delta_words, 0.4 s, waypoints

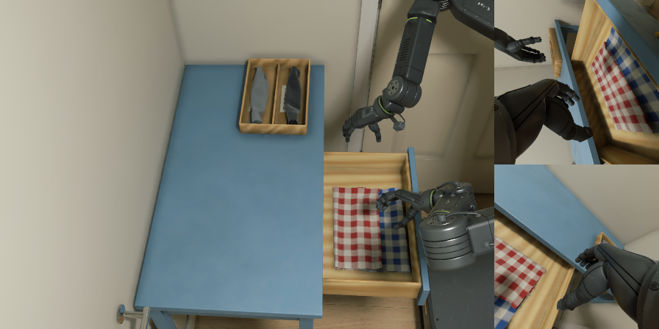R 229 1265 1035, 5 100 -1, -99 5 15, 73, tips 12 -4 105, 18 82 105, 3 82 106, -11 82 102, -23 82 89. L 277 1319 806, -65 71 -29, 39 -2 -92, 53, tips 13 -7 104, 18 -72 105, 3 -72 105, -11 -72 102, -24 -74 92. Base. Camera 2154, -6 79 60, 100 8 0

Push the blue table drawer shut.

R left 6 up 12 away 16 tipleft 1 open 6t500498500i500504500m500504500r500504500l500502499 L right 43 down 8 away 13 tipnear 3 cw 14 tipleft 11 open 2t500501500i500499500m500499500r501499500l501499500 B500500500
